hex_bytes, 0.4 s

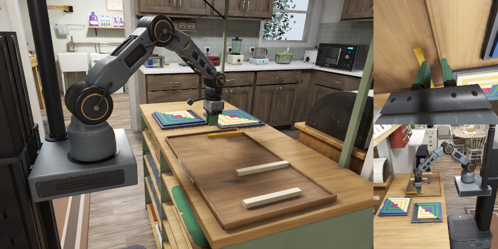R 119 367 1023, 0 100 0, -29 0 96, 26. Base. Camera 435, 1 35 94, 100 -2 0

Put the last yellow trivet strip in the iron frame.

76D64E8AD7F4810810BA2800800800
